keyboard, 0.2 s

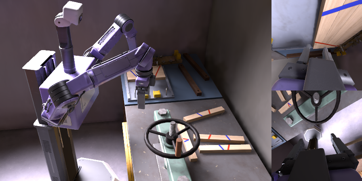R 24 737 1001, 0 100 0, -22 0 -98, 94. L 90 1102 1821, 52 80 29, -13 -26 96, 45. Base. Camera 1197, -1 57 82, 100 1 0

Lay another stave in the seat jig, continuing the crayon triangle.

L> d43 r11 s32 k3 q3 j2
